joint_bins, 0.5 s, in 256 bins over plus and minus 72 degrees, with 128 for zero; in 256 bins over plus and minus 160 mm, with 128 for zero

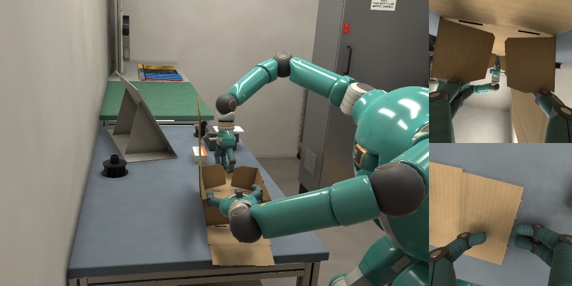R joints 125 79 -111 100 -67 61 -66, 516 -267 4, -3 16 -99, 23 -96 -17, 42, tips 0 -30 130, 12 29 130, -12 29 130. L joints 101 75 -96 88 14 55 -24, 542 112 94, -1 -99 -16, 100 1 -9, 101, tips 0 60 146, 12 -59 147, -12 -57 147. Torso joints 370. Base. Camera 696 1137 566, -9 -95 -31, -100 8 5

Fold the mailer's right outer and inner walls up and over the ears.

129 140 127 149 104 106 144 85 128 128 128 128 127 128 128 128 128 128 128 128 128 128 128 128 182 128 121 128 128 132 128 128 133 128 128 128 128 128
